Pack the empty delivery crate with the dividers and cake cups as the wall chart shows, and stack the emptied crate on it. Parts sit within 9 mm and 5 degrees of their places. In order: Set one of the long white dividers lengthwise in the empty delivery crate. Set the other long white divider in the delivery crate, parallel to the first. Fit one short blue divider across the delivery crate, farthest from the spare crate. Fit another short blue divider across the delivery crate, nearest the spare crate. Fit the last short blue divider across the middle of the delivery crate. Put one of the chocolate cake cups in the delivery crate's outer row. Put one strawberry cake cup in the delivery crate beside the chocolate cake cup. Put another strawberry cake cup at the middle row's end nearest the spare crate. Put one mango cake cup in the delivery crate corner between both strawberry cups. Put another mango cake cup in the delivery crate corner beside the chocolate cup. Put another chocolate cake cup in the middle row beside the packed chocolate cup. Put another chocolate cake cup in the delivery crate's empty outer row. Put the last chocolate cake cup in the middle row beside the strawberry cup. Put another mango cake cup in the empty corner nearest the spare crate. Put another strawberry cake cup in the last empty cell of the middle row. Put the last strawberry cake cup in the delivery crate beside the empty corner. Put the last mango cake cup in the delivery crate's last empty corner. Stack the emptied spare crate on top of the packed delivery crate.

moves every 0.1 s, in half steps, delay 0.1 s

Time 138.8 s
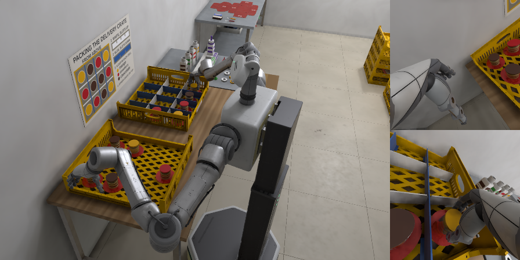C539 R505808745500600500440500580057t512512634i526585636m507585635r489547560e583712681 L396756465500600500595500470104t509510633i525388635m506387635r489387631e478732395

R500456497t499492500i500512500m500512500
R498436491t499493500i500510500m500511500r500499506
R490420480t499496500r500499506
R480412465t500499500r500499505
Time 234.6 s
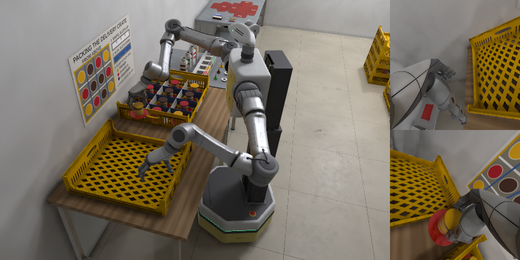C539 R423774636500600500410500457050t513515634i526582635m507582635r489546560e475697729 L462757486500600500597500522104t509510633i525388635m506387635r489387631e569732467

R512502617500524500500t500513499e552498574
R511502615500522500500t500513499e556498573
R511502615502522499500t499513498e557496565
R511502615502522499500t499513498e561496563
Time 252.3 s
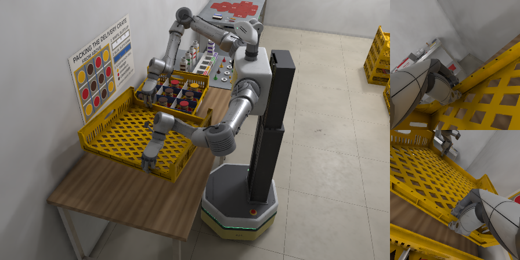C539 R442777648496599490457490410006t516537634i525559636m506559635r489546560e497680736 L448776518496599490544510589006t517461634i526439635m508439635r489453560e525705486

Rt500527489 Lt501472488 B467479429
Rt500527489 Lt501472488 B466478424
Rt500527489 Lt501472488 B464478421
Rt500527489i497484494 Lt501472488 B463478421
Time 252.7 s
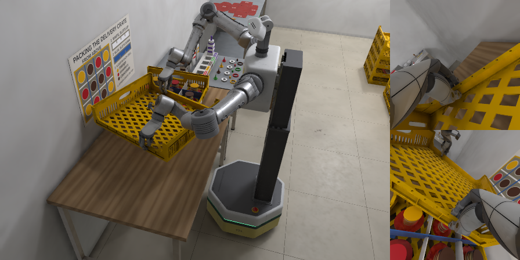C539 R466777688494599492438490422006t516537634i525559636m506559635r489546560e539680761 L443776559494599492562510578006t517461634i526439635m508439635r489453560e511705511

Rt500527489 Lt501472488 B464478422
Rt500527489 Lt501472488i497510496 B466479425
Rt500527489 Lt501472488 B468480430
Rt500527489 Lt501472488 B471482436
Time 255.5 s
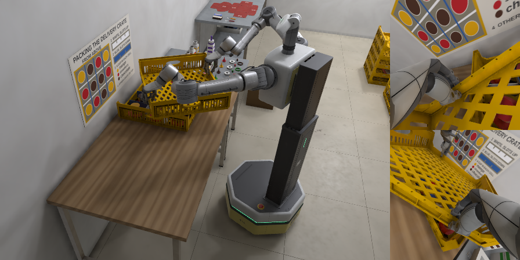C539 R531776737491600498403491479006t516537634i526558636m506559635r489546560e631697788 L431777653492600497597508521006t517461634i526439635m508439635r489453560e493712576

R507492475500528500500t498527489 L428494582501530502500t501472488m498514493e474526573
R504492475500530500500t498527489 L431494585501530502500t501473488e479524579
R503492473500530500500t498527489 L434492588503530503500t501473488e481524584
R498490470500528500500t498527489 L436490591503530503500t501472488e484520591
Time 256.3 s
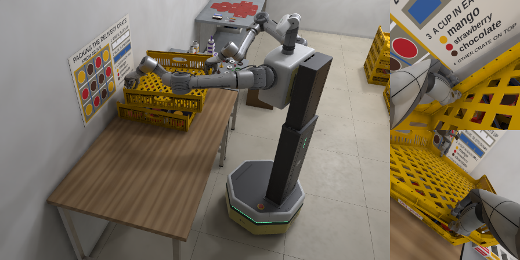C539 R528776726492600501403492522006t516537634i526558636m506559635r489546560e617704784 L403779690494600501597506479006t517461634i526439635m508439636r489453560e486720612

R495500483502514499500t497527489 L480498547501514502500t501473488e505514575
R501498489t497527489 L490494528501508504500t501473488e505510549
R503498495500502500500t497527489 Lt501473488
Rt497527489 Lt501473488
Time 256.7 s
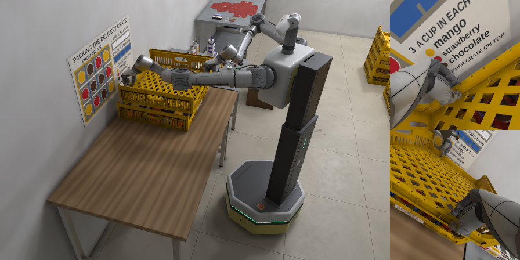C539 R527777723493600502404492528006t516537634i526558636m506559635r489546560e612705781 L399780697493600502596507471006t517461634i526439635m508439636r489453560e487722620

Rt497527489 Lt501473488
Rt497527489 L504492499500500500500t501473488
Rt497527489 Lt501473488
Rt496527489 Lt501473488
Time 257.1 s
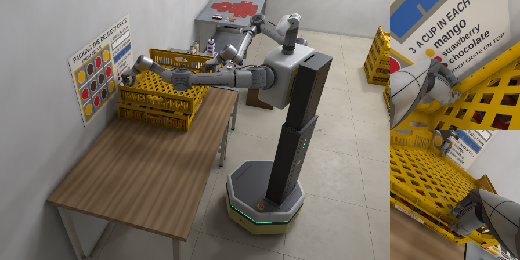C539 R527777723493600502404492528006t516537634i526558636m506559635r489546560e612705781 L399780697493600502596508471006t517461634i526439635m508439636r489453560e487722620

R506498500t496527489 L504492499t501473488
R506502500t496527489 L504498499t501473488
R506508500t496527489 L504504499t501473488
R504510502t496527489 L504506499t501473488
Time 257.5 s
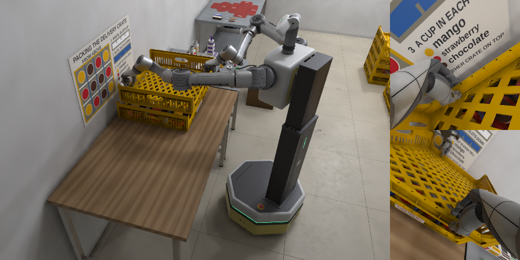C539 R527778724493600502404492528006t516537634i526559636m506559635r489546560e612707781 L399781697493600502595508471006t517461634i526439635m508439636r489453560e487723621

R504510502t496527489 L504506499t501472488
R506508500t496527489 L504506499t501473488
R506508498t496527489 L504506499t501473488
R506508498t496527489 L504506499t501472488
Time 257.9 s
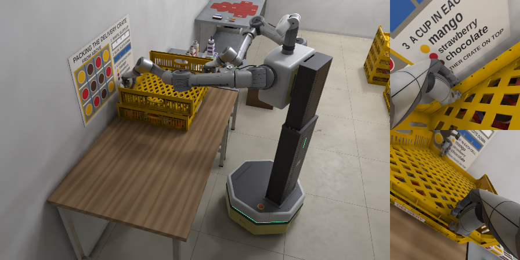C539 R527782724493600502404492528006t516537634i526559636m506559635r489546560e612710781 L399785697493600502596508471006t517461634i526439635m508439635r489453560e487725621

R504506499t495527489 L504502499t501472488
Rt495526489 Lt501472488
Rt495527489 Lt501472488
Rt495527489 Lt501472488
Rt495526489 Lt501472488
Rt495526489 L504498499t500486495i499504498m499507496
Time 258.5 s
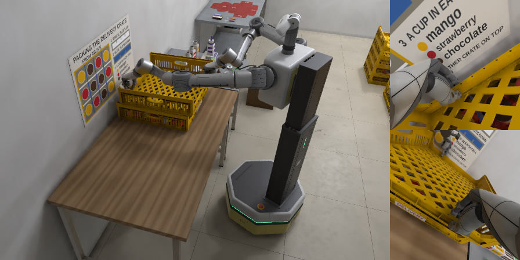C539 R527783724492600502404492528006t516537634i526559636m506559635r489546560e612711781 L399786697493600502596508471006t517461634i526439635m508439636r489453560e488725622

Rt495526489m500488494 Lt500500499i500501500m500501500
Rt495526489 L506496498t500501500i500499500m500499500
Rt495526489
Rt495526489 Lt500499500i500499500m500499500
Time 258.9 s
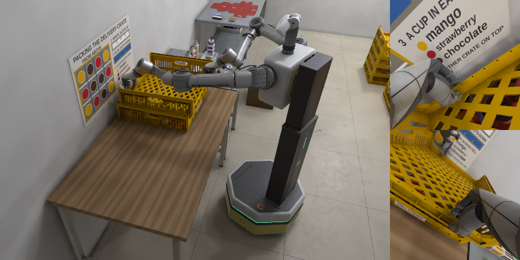C539 R527783724492600502404492528006t516537634i526558636m506559635r489546560e612711781 L399786697492600502596508471010t516464634i526438635m508438636r489453560e488726622

Rt494526489 Lt500500499i500498500m500499500
Rt494527489 Lt499504500i500495500m500495500
Rt494527489 Lt499508499i500491500m500491499r500502505
Rt494527489 Lt498511500i500489500m499489499r500503507
Rt494527489 Lt499507500m499491500r500503508
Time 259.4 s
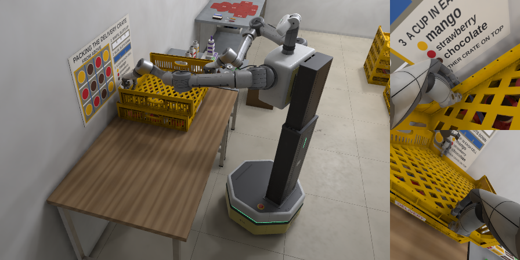C539 R527783724493600502404492528006t516536634i526558636m506558635r489546560e612711781 L399786697493600502596508471022t515469634i526431635m508431635r489454562e488726622

Rt494527489 L506488500r500501506
Rt494527489 L504472499r500501504
R504494499500504500500t494527489 L504448499
R504494499500508500500t494527489 L507422499
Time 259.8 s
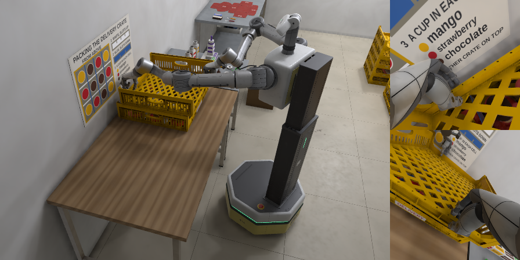C539 R527783724493600502404492528006t516536634i526558636m506558635r489546560e612711781 L399783696493600502596508472034t514475634i526425635m507425635r489457570e487723621

R500496500501508502500t494527489 L522406491r500500501e494450481
R493494504t494527489 L544402480e492442454
R486494505500502500500t494527489i497486494 L566414469
R483494505t494527489 L583436459
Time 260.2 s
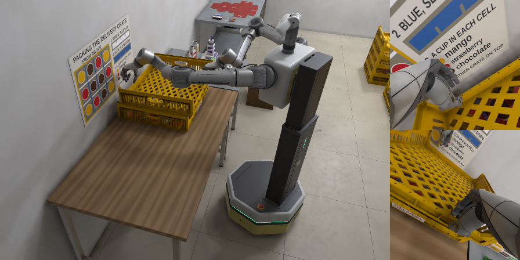C539 R526783724492600503406492532006t516536634i526557636m506558635r489546560e610712780 L405764694492600502595509472034t514475634i526425635m507424636r489457571e486712609

R480494504t494528489 L591452458
R480494504t494529489i496488495 L591464458
R481494506t494529488 L576472465
R484494503t494529488 L555478475
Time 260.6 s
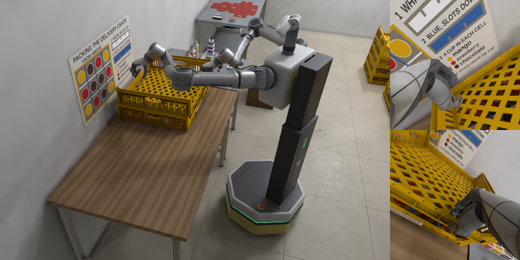C539 R522783725493600502406493533006t516535634i526556636m506558635r489546560e609712779 L421755686491600502595509472034t514475634i526425635m507424636r489457571e488707595

R490494504t494529488e493494495 L533486487
R496494501t494529488e495496497 L516494494e500496500
R500496500t494528489e496502498 Le498496507
R504502499t494528489i497487494e497502500
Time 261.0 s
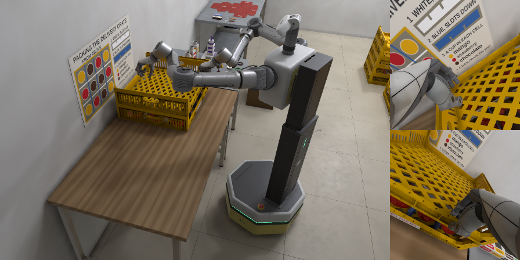C539 R519783726493600502406492533006t516535634i525557636m506558635r489546560e608711779 L429752683492600502596508472034t514475634i526425635m507424636r489457571e489704589

R506504500t494528489
R507508499t494528489
R506512500t493528489
R504512499t493528489
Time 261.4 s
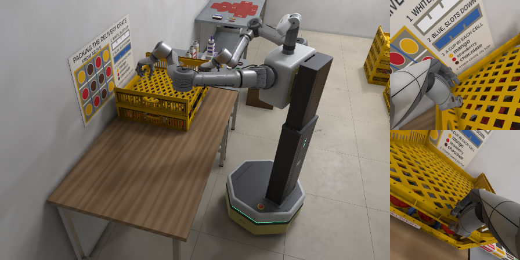C539 R520784725492600503406492533006t516536634i526557636m506558635r489546560e608712779 L429752682492600502596508471034t514475634i526425635m507424636r489457571e489704589

R504508499t493528489
Rt493528489i497488495
Rt493528489
Rt493528489 L503498500
Rt493528489
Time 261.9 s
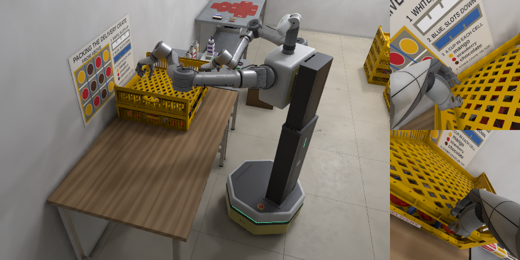C539 R520786725492600503406492533006t516536634i527557636m506558635r489546560e608713779 L429752683493600502596508471034t514475634i526425635m507424636r489457571e489704589

R503498500t493528489
R503490500t493528489
R503482500t493528489
R503478500500498500500t493528489
R507480499t493528489
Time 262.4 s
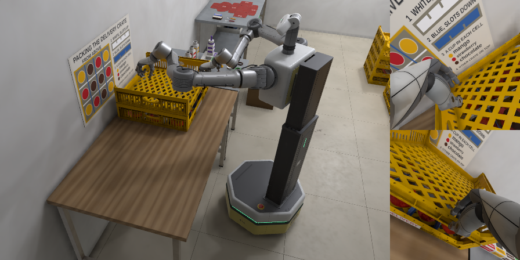C539 R520783725493600502406492533006t516536634i527557636m506558635r489546560e608712779 L429753683493600502596508471034t514475634i526425635m507424636r489457571e489704589

R513482499500498500500t493528489
R517484498t493528489
R522490494500496500500t493527489
R523492493t493527489m499488493
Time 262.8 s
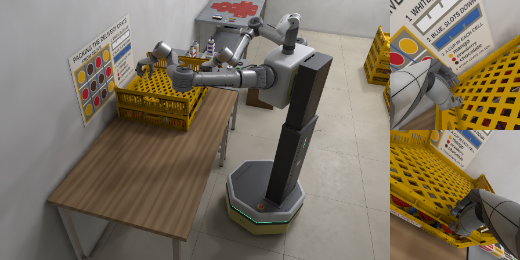C539 R522781725493600502405493531006t516536634i527558636m506559635r489546560e609710780 L429753683493600502596508471034t514475634i526425635m507424636r489457571e489704589

R525494492500496500500t493527489i496486494
R525494492t493527489
R524494494t493527489e507492505
R519494497t493527489
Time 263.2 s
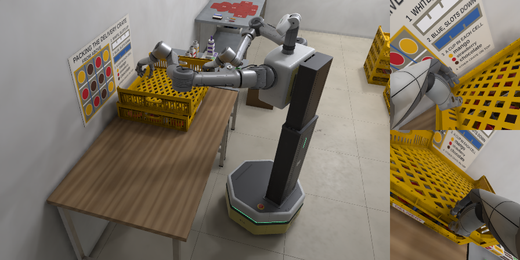C539 R526781723493600502405493529006t516536634i528558636m506558635r489546560e611710781 L429753683493600502596508471034t514475634i526425635m507424636r489457571e489704589

R511494498t493527489
Rt493527489
Rt493527489
Rt493527489
Rt493527489
Rt493527489
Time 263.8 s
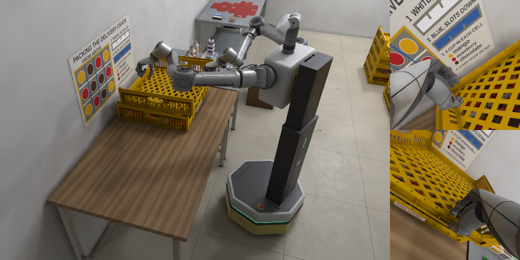C539 R527781723493600502405493529006t516536634i528557636m506558635r489546560e612710781 L429753683493600502596508471034t514475634i526425635m507424636r489457571e489704589

R502494499t493527489
Rt493527489
R502494499t493527489
Rt493527489
Rt493527489
Rt493527489 L503498500
Rt493527489 L494506505
Rt493527489i494486494 L479518513
Rt493527489 L460534522
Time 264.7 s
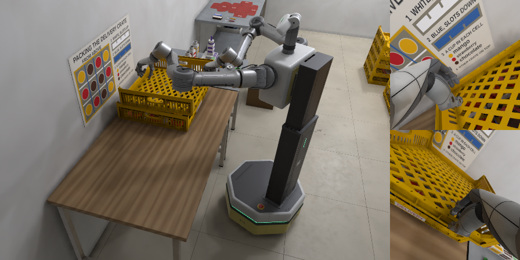C539 R527781723493600502405493529006t516536634i528557636m506558635r489546560e611710781 L427754683493600502596508472034t514475634i526425635m507424636r489457571e488705591

Rt493527489i495485494 L444546530
Rt493527489i497484493 L433554535
Rt493527489 L424558538503500500500
Rt493527489i496485494 L425556536
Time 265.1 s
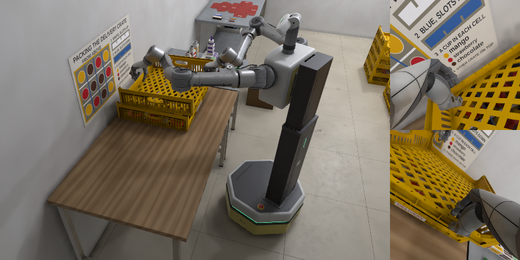C539 R527781723493600502405493529006t516536634i527557636m505558635r489546560e611710781 L414765690494600502596506471034t514475634i526425635m507424636r489457571e486714605

Rt493528489i494486494 L436548533501500502500
Rt493528489 L453534525
Rt493528489 L471520515e505518560
Rt493528489i496485493 L487506506e505504533
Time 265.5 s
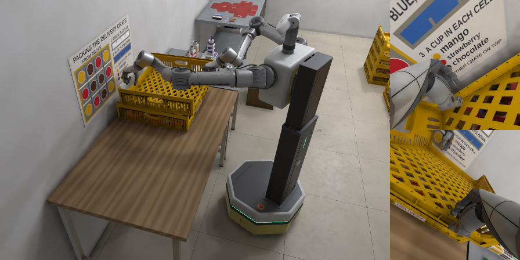C539 R527781723493600502405493529006t516536634i526557636m505558635r489546560e611710781 L401775696495600502596505471034t514475634i526425635m507424636r489457571e487720620

Rt493528489 Le502506520
Rt493528489
Rt492528489
Rt492528489
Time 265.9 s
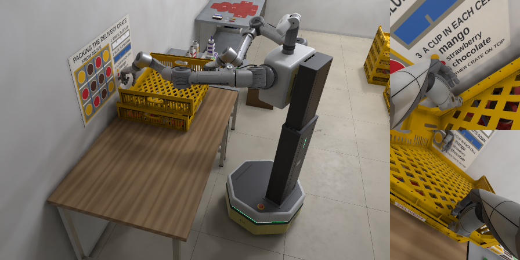C539 R527781723493600502405493529006t516536634i525557636m505558635r489546560e611710781 L399775697494600502596506471034t514475634i526425635m507424636r489457571e487720621

Rt492528489
Rt492528489
Rt492528489 L506496500
Rt492528489
Rt492528489
Rt492528489
Rt492528489
Rt492528489 L504504499t500497500i500503500m500504499
Rt492528489 L504514499t501496500i500504500m500505499
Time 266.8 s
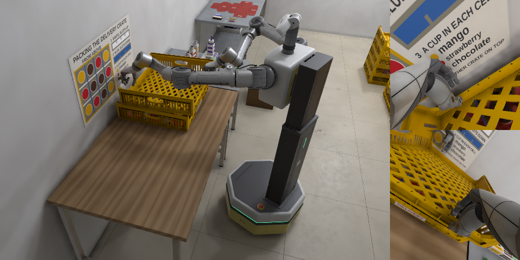C539 R527781723493600502405493529006t516536634i525557636m505558635r489546560e611710781 L399776697494600503596507471034t514475634i526425635m507424636r489457571e487720621

Rt492528489 L507528499m500505500
Rt492528489 L507542499500502500500t501496500i500504500m500504500
Rt492528489 L506544498i500504500m500504500
Rt492528489 L506534498t500497500i500504500m500505500
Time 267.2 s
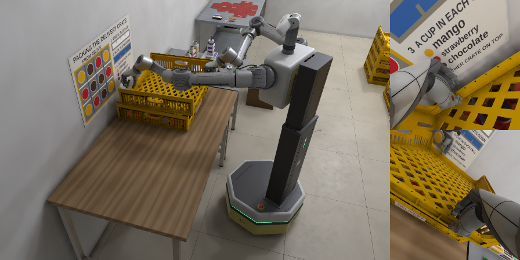C539 R527781723493600502405493529006t516536634i525557636m505558635r489546560e611710781 L400783697494600502595506471023t515470634i526430635m507431635r489457571e488725621

Rt492528489 L506520500t500497500i500504500m500504500
Rt492528489 Lt500497500i500504500m500504500
Rt492528489 Lt501497500i500504500m500505500
Rt492528489 Lt501497500i499504500
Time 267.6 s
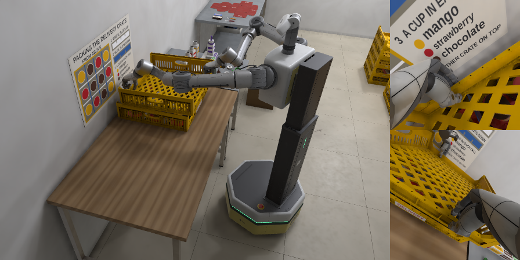C539 R527781723493600502405493529006t516536634i525557636m505558635r489546560e611710781 L400788697494600502595506470015t516466634i526435635m507436635r489457571e488727622

Rt492528489 Lt501497500i499505500m500505500
Rt492528489 Lt501497500i500505500m500499500
Rt492528489i497485494 Lt501497501i500501500m500499500
Rt492528489 Lt500495499i499502499m500504498
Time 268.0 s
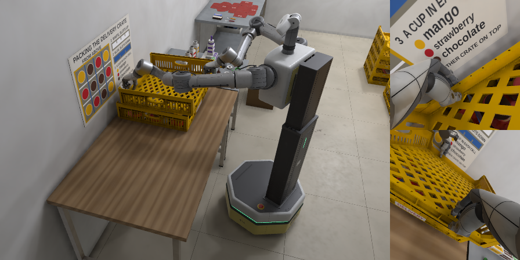C539 R527781723493600502405493529006t516535634i525557636m505558635r489546560e611710781 L400787697494600503595506470009t516464634i526439636m507438636r489457571e488727622

Rt492528489 Lt501485495i498508497m499510496r500500497
Rt492528489i496486494 Lt503476489i497513494m499514493
Rt492528489 Lt503474488i497514494r500500497
Rt492528489 Lt503474489i497514495m499514494r500500497
Rt492528488 Lt502474490i498514495r500500497
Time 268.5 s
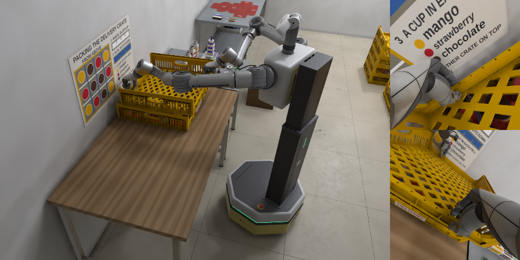C539 R527781723493600502405493529006t516535634i526557636m505558635r489546560e611710781 L400788697494600502595506470006t517462633i524440635m507440635r489457568e488727622

Rt492528488 Lt502474490r500500497
R503492500t492528488m500489494 L504494499t502474489r500499497
R503488500t492528489i497485494 L506486498t502473489r500499497
R504482499500500503500t492528489 L506474498500498503500t502473489r500499497
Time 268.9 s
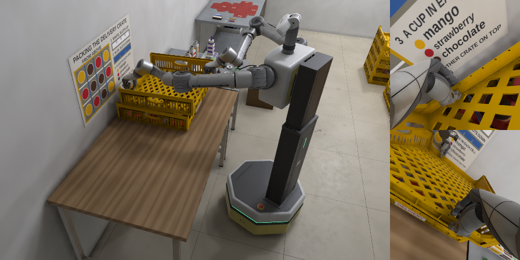C539 R527781723493600502405493529006t516535634i526557636m505558635r489546560e612709781 L400787697494600502595506470006t517462634i525440635m506440636r489456564e488726621

R506476498501500504500t492528489i496486494 L506458500501498504500t502473489e498482501
R509470498t492528488i495487494 L508446501502500506500t502473489r500499498e494478500
R507472499503498503500t492528489 L510446499501500504500t502473489e496480501
R504478499t492528489i496486494 L507458499500500503500t502473489r500499499e500486506
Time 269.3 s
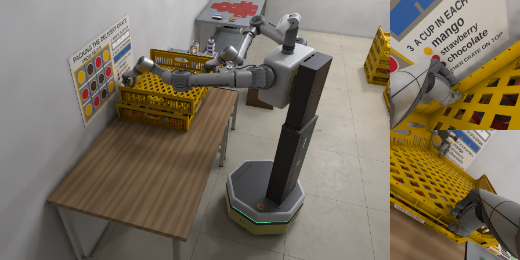C539 R528776723491600503405490529006t516535634i527557636m506558635r489546560e612707781 L400779697491600503595510471006t516462634i525440635m506440636r489455561e487722618

R504486499500500503500t492528489 L506476500t502473489r500499499e502492509
R503490500t492528489m500490495 Lt502473489
Rt492528489 Lt502473489
Rt492528489 Lt502473489
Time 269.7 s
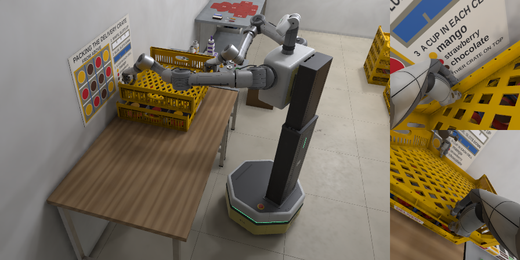C539 R528775723490599503405489529006t516535634i527557636m506558635r489546560e613707782 L400777697490600503595510471006t516462634i525440635m506440636r489454560e487721618

Rt492528489 Lt502473489
R500490500500498497500t492528489 L504496499t502473489
R496488501499498496500t492528489i495486494 L500504500500498497500t501473489
R497492500t492529489 L500508500499498496500t501473489
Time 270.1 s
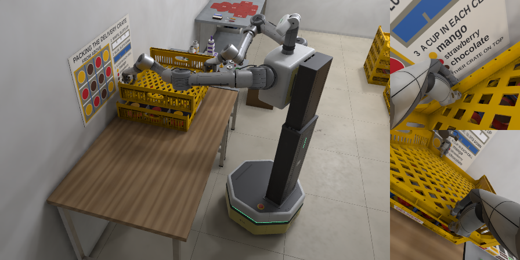C539 R527775723491600503405491528006t516535634i527557636m506557635r489546560e612705781 L400778697491600503595509471006t516462634i525440635m506440636r489454560e487721619

R500502500499500498500t492529489 L503508500t501473489
Rt492529489 L506502500t501473489m500514493
Rt492529489 Lt501473489
Rt492529489 Lt501474489
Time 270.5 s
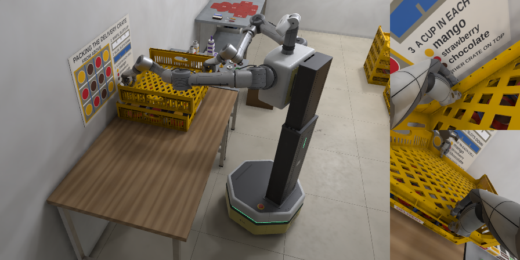C539 R526776723492600502404492529006t516535634i527557636m506557635r489546560e612706781 L399780697492600502596508472006t517462634i525440635m508440636r489454560e487722620

Rt492529489 Lt501474489
R503496500t492529488 L506494498t501474489
R503500500t492529488 L506498498t501473489
R503504500t492529488i495485493 L507504499t501473489
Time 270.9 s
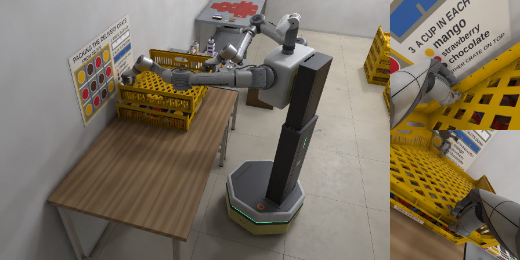C539 R526776723492600502404492529006t516535634i527557636m506557635r489546560e612706781 L399781697492600502596508472006t516462634i525440635m508440636r489454560e487723620

R503508500t492529488 L507508499t501473489
R504508499t492529488 L507508499t501474489
R504508499t492529488 L507506499t501474489
R504508499t492529488 L506506500t501474489
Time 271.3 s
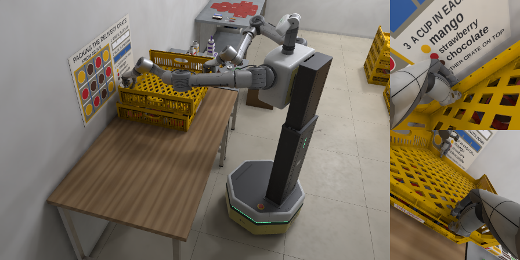C539 R526779723492600502404492528006t516535634i526557636m506557635r489546560e612709781 L399784697492600502596508472006t516462634i525440635m508440636r489454560e487724621

R503510500t492529488e497506500 L506506500t501474489
R503510500t492528488 L506506500t501473489
Rt492528488 Lt501473489
Rt492528488 Lt501474489
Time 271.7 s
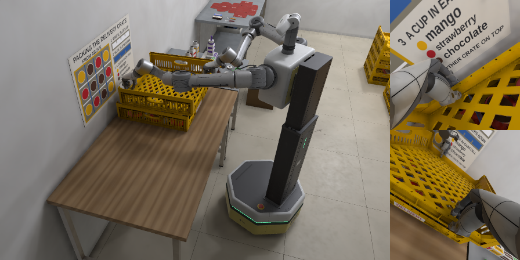C539 R526782724492600502404492528006t516535634i526557636m506557635r489546560e612710781 L399787697493600502596508472006t516462634i525440635m508440636r489454560e488726621

R504492499500500500500t492529489 Lt501474489
Rt492529489 Lt501473489i497513495
R504494499t492528489 L506496498t501480492i498510496m498511494
Rt492529489 L506498498t500493498i499503499m499504498
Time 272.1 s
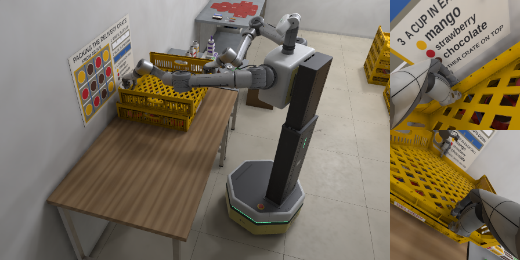C539 R526782723493600502404492528006t516535634i526557636m506557635r489546560e611710781 L399787697492600502596508472006t516462634i525440635m508440636r489454560e488726621

Rt492528488 Lt500501500i501500500m500499500
Rt492529488 Li500499500
Rt492528488 Li500499500m500499500
Rt492528489 Lt500500499
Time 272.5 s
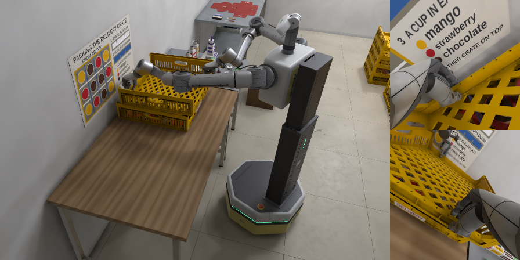C539 R527782723493600502404492528006t516535634i526557636m506558635r489546560e611710781 L399787697492600502596508472010t516464634i526438636m508438636r489454560e488726621

Rt492528489 Lt500502499i500497499m500497499
Rt492528489 Lt499506500i500493500m500492499r500501503
Rt492528489 Lt498509501i500490500m500489500r500502506
Rt492528489 Lt498510500i500489500m499489500r500502508
Rt492528489 L504494499t499506500r500502507
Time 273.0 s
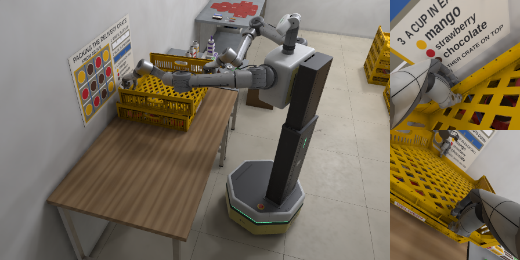C539 R527782723493600502404492528006t516535634i526557636m506558635r489546560e611710781 L399787697492600502596508472025t515471634i526430636m508429636r489456564e488726622

Rt492528489 L504482499t500502500r500501505
Rt492528489 L504462499
R503494500500506500500t492528489 L507434499
R502494499500510500500t492528489 L513412497r500500501
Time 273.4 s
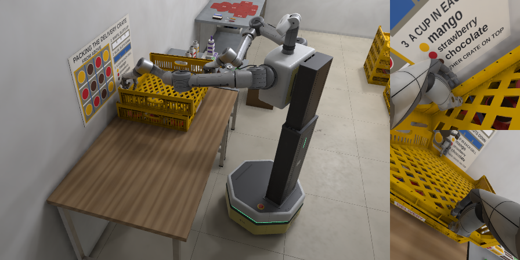C539 R527782724493600502405492529006t516535634i526557636m506558635r489546560e611710781 L399782697492600502596508472034t514475634i526425635m507424635r489457570e487723620

R496494501t492528489 L531402486e493446468
R489494502t492529489 L553406475e494442444
R484492503500502500500t492529488i497486494 L577424464
R481492503t492529488 L591444458
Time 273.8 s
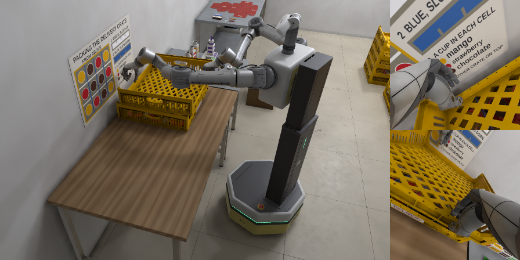C539 R525782724493600503406492533006t516535634i525557636m506558635r489546560e610710780 L405765694492600502596509472034t514475634i526425635m507424635r489457571e486713611

R481494503t492529488m500490494 L592458456
R481494503t492529488i496487494 L585466460
R484494503t492529488 L564476470
R487494503t492529488i495488495m500491495 L544484480
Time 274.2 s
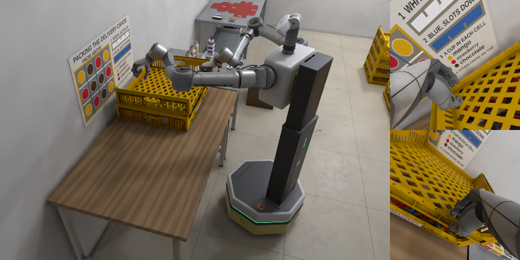C539 R520782725493600503406493533006t516535634i528556635m507557635r489546560e607710778 L425754684491600503595509472034t514475634i526425635m507424635r489457571e488706591

R493496501t492529488 L523492490
Rt492529488
R502500499t492528489i496486494m498492496 L504498499
R504504499t492528489
